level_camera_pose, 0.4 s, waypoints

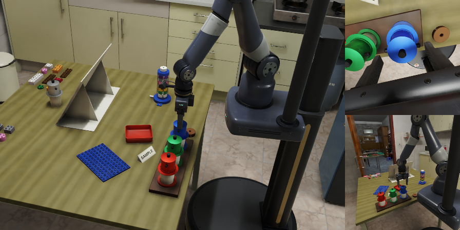R 81 878 1248, 0 100 0, 12 0 99, 80. Base. Camera 1813, 3 57 82, 100 -5 0
R520720562500600500512500599080 B500500500

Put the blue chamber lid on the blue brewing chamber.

R520693559500600500512500599080
